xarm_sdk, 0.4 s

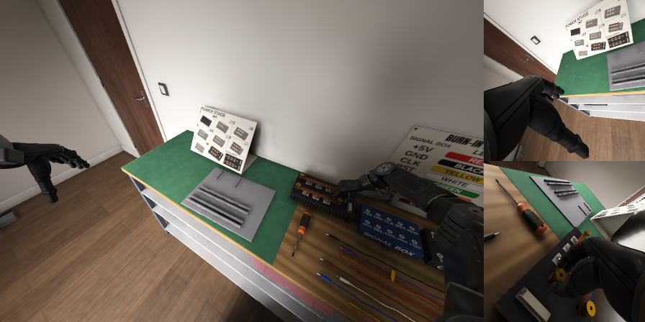R 500 -489 82, 0 0 -100, 46 89 0, 25, tips 13 20 105, 20 57 105, 5 58 105, -8 34 55, -18 33 50. L 424 331 404, 0 0 -100, -100 0 0, 81, tips 13 10 103, 18 -89 104, 3 -90 105, -11 -90 102, -24 -88 86. Base. Camera 137 -11 664, 75 -10 -65, -13 -99 0
right.set_servo_cartesian([499.9, -488.7, 82.3, -180.0, 0.1, 152.8])
right.set_gripper_position(262)
right.move_thumb(12.7, 20.3, 104.8)
right.move_index(20.2, 57.4, 105.0)
right.move_middle(5.2, 58.0, 105.0)
right.move_ring(-8.4, 34.0, 55.4)
right.move_little(-18.1, 32.9, 49.9)
left.set_servo_cartesian([424.3, 330.9, 404.4, 179.9, 0.0, -90.0])
left.set_gripper_position(850)
left.move_thumb(12.6, 10.4, 103.3)
left.move_index(17.7, -89.0, 104.3)
left.move_middle(3.3, -89.5, 105.3)
left.move_ring(-10.5, -90.1, 102.1)
left.move_little(-23.7, -87.9, 85.7)
base.move(0.0, 0.0, 0.0)

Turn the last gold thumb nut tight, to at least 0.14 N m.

right.set_servo_cartesian([500.5, -488.6, 81.8, -179.8, 0.0, 152.8])
right.set_gripper_position(190)
right.move_thumb(12.7, 26.3, 103.8)
right.move_index(20.2, 53.4, 105.0)
right.move_middle(5.2, 52.9, 105.0)
right.move_ring(-8.4, 34.0, 55.5)
right.move_little(-17.4, 33.2, 49.4)
left.set_servo_cartesian([425.1, 330.8, 404.1, 179.9, 0.0, -90.0])
base.move(0.1, 0.1, 0.0)
